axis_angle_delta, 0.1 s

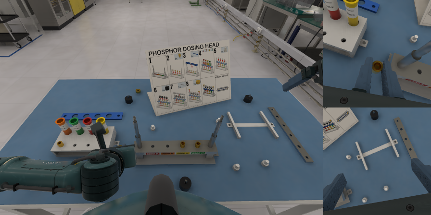R 432 -399 301, 49 -9 -87, -17 -99 0, 110. L 365 133 116, 70 11 -70, 15 -99 0, 17. Base. Head 0 45. Camera 111 0 549, 71 0 -70, 0 -100 0

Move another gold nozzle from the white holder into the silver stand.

left position: -0.3 -6.0 0.8; rotation: 0.00 0.00 -1.00 10.4; gripper: 0.0
